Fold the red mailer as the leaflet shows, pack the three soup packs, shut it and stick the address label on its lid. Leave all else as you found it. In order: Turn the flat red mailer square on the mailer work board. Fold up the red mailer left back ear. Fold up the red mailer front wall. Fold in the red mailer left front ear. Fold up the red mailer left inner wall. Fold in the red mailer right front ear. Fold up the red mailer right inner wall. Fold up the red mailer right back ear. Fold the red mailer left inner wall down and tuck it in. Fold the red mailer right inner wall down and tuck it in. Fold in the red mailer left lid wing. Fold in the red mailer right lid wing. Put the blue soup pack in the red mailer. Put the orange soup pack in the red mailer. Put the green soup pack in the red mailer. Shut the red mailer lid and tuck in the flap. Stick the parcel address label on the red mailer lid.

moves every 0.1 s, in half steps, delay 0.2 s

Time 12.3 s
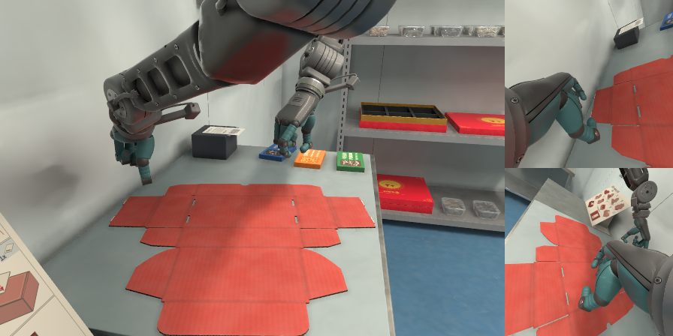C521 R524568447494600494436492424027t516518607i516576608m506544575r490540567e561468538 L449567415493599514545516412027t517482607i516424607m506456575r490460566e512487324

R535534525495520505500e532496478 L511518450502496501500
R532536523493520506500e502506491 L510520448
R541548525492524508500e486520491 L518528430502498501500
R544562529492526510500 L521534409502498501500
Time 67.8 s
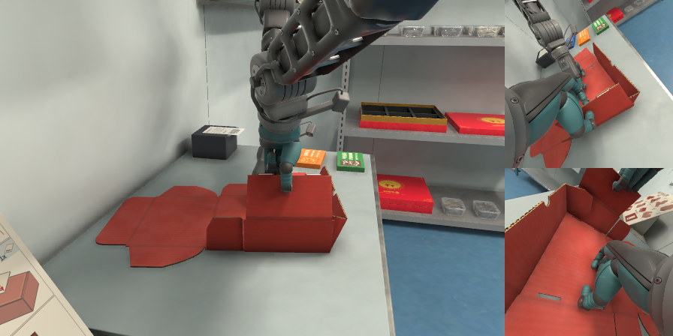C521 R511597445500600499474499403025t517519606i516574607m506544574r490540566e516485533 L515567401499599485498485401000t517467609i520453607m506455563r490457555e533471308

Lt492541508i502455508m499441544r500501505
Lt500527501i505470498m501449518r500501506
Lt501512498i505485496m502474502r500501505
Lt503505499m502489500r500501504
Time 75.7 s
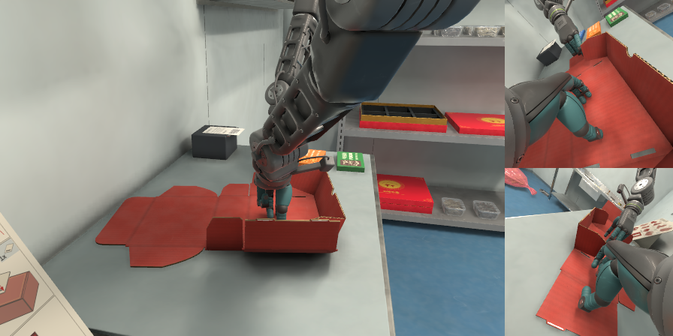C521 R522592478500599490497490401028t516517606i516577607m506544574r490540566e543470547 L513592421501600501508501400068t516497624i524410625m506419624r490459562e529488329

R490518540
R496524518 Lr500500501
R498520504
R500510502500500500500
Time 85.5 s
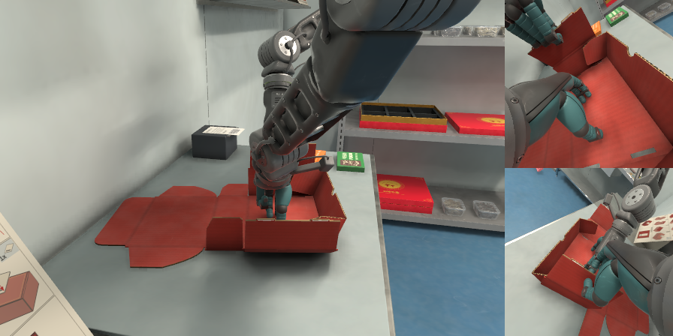C521 R517567450500598520497520402000t517533608i520547607m506544563r490542557e573473517 L513592421501600500508500400069t516497624i524410625m506417624r490460565e529488329

R500506510496498500500e510494484
R500502528494498500500
R500502540490498500500
R500504536490498500500
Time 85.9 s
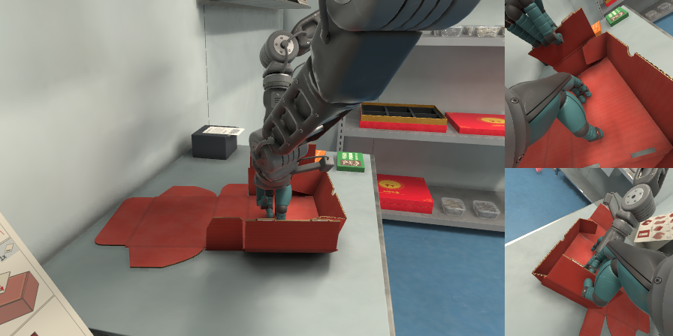C521 R517567451500598519497519402000t517533608i520548607m506545563r490543556e581470503 L513592421501600500508500400069t516497624i524410625m506417624r490460565e529488329

R500504520
Ri506480479r500501500
hold
hold
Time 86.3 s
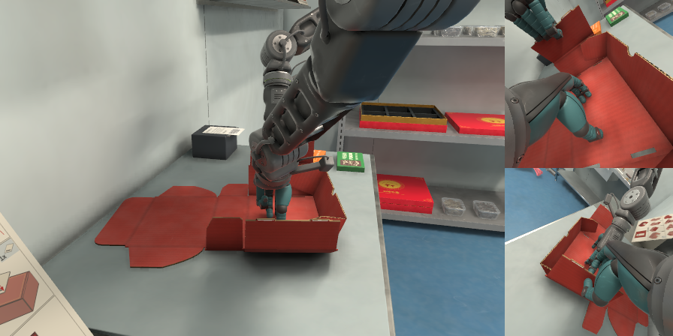C521 R517567457500599515498515401000t517533608i520547607m506545563r490543556e581468510 L513592421501600500508500400069t516497624i524410625m506417624r490460565e529488329

R502504524492500500500t501513492i504486488
R502506548484500500500t500503498i501496497
R503512566480498498500t500498500i500501501
R505516568478498498500t500496500i499503502
R502512562478500500500t501494500i499509501m500500501r500499501
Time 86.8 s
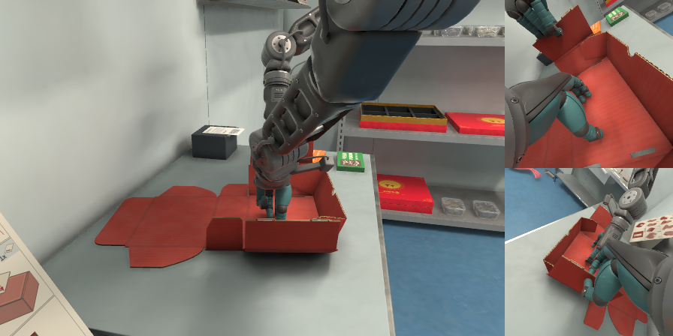C521 R518567462499599510497510401000t517533608i520547607m506545563r490543556e580466516 L513592421501600500508500400069t516497624i524410625m506417624r490460565e529488329

R498504552480500500500t499484499i497525500m500499505r500498504
R484480538484500500500t498484501i497526500m500499504r500497507
R464460524490500500500t499491499m500498508r500498507
R432468513t500499498m500500506r500499505
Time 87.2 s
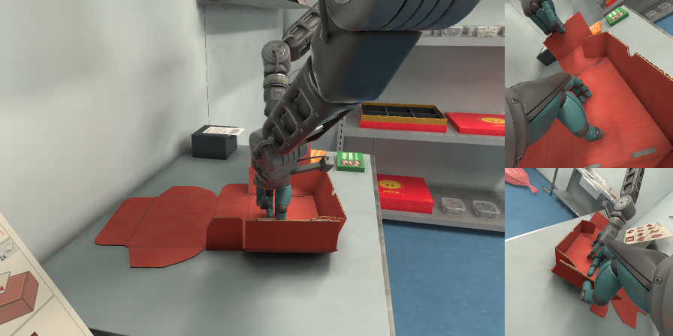C521 R518569474500600495498495400011t517525608i518558608m506544564r490542557e574463531 L513592421501600500508500400069t516497624i524410625m506417624r490460565e529488329

R402488505498500500500t500502498m500500506r500500503
R392510503
R406530499r500500501
R446560492
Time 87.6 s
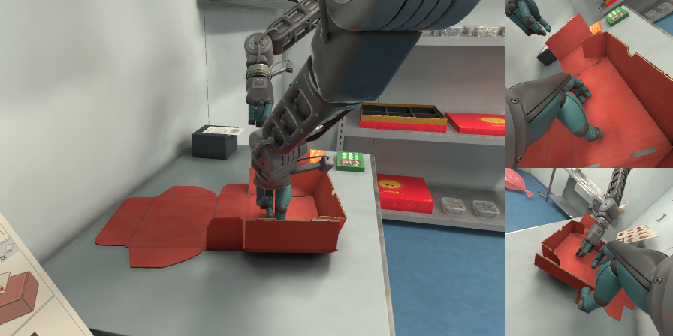C521 R504563477499599490498490401028t516517607i516577608m506543573r490540565e567466535 L513592421501600500508500400069t516497624i524410625m506417624r490460565e529488329

R488588488
R510602488
R512600488
R510582492500500500500
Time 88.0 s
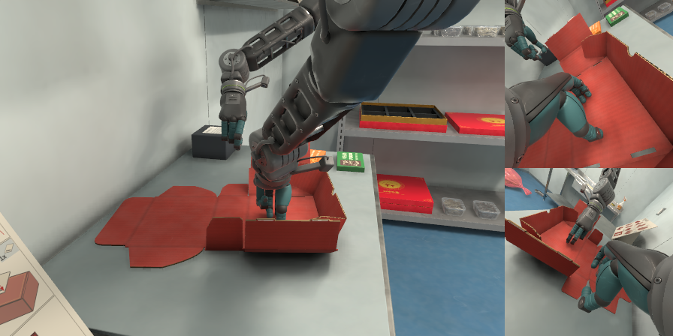C521 R491575476500599489498489401028t516517607i516577608m506543574r490540566e556478530 L513592421501600500508500400069t516497624i524410625m506417624r490460565e529488329

R508562494
R504542498
R502528500
R500516504
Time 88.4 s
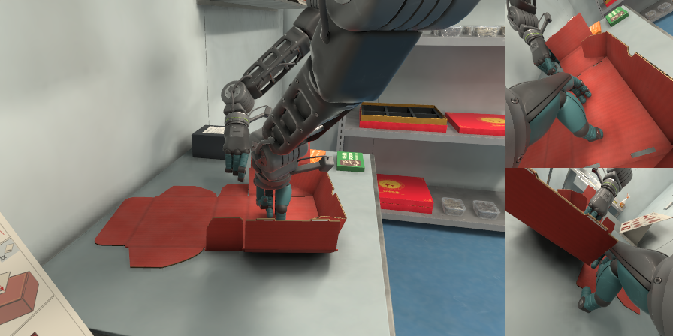C521 R493593473500599489498489401028t516517607i516577608m506543574r490540566e550485522 L513592421501600500508500400069t516497624i524410625m506417624r490460565e529488329

hold
hold
hold
R498502494
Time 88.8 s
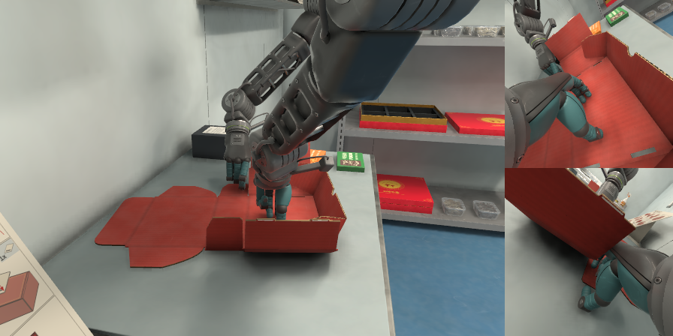C521 R494597473500599489498489401027t516518606i516577608m506543574r490540566e548487520 L513592421501600500508500400069t516497624i524410625m506417624r490460565e529488329

R496502486
R498500482
R500500484
R500502490
hold
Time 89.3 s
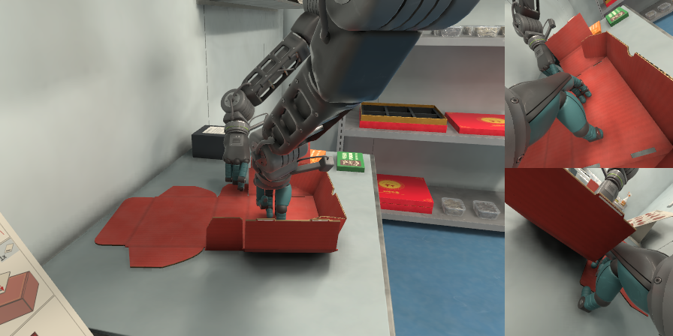C521 R493597471500599489498489401028t516517606i516577608m506543574r490540566e548487519 L513592421501600500508500400069t516497624i524410625m506417624r490460565e529488329

hold
R502494494
R502488496t500502500
R500492502
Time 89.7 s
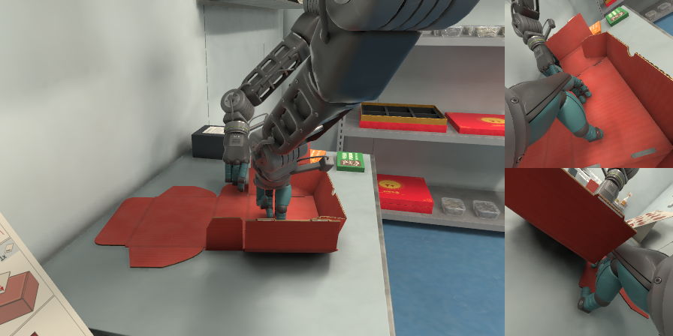C521 R493597470500599490498490401029t516516607i516577608m506543574r490540566e548487519 L513592421501600500508500400069t516498624i524410625m506417624r490460565e529488329

R500500508498500500500t500503499
R500506508
R500510506
R500506498t500499500
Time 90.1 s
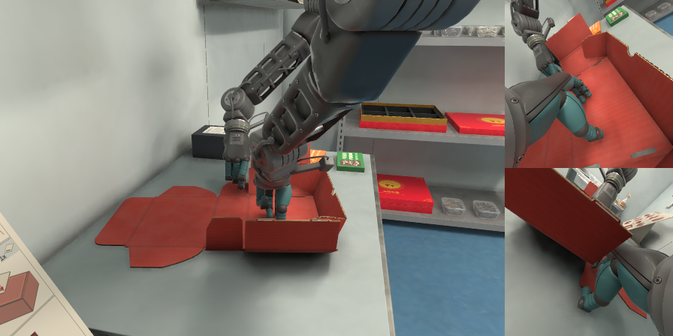C521 R493596471500599489498489401027t516518607i516577608m506543574r490540566e549487520 L513592421501600500508500400069t516497624i524410625m506417624r490460565e529488329

R500502494
R500502492
R500502494
R502498494
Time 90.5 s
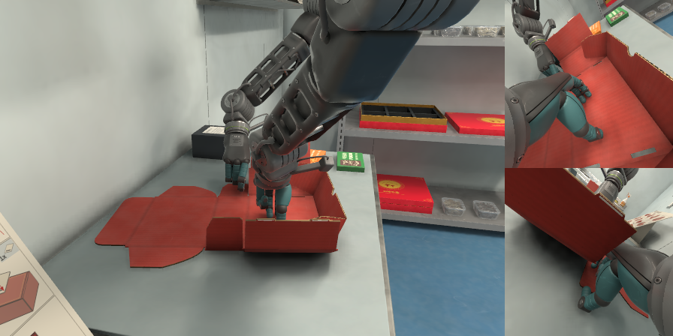C521 R493597471500599489498489401028t516517607i516577608m506543574r490540566e548487519 L513592421501600500508500400069t516497624i524410625m506417624r490460565e529488329

R502494496
R502490496
R502486496t500502499
R502480492
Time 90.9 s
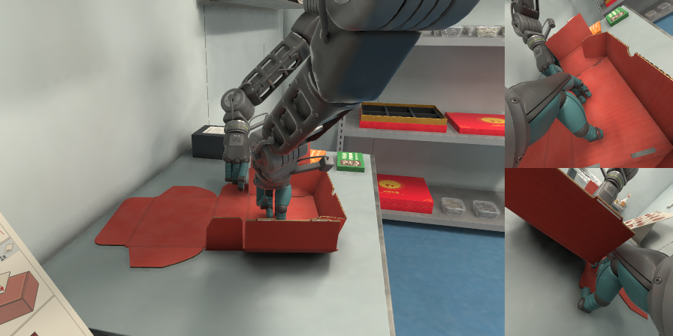C521 R493596470499599489498489401029t516516607i516577608m506543574r490540566e548487519 L513592421501600500508500400069t516498624i524410625m506417624r490460565e529488329

R502472488t500503499
R502466482
R502462472t499503498e518492500
R502460460t499504498
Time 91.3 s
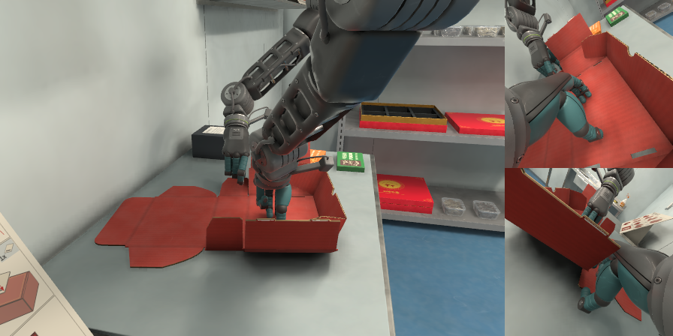C521 R493591470499599489498489401029t516516607i516577608m506543574r490540566e550485521 L513592421501600500508500400069t516498624i524410625m506418624r490460565e529488329

R502464448
R502472442
R501484432
R501498428
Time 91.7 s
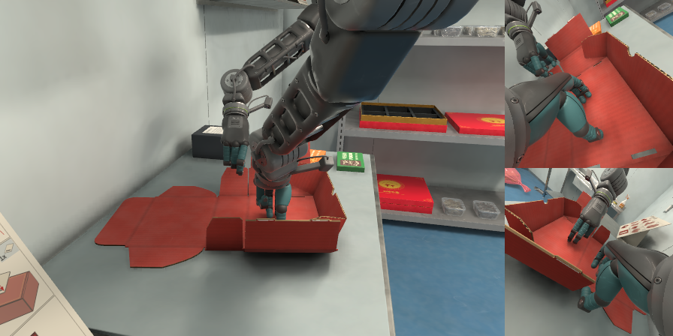C521 R493583463499599490498490401028t517517606i516577608m506543574r490540566e554484522 L513592422501600501508500400069t516498624i524411625m506418624r490460565e529487329

R499510434
R500514446
R500524450t500499500
R500532458
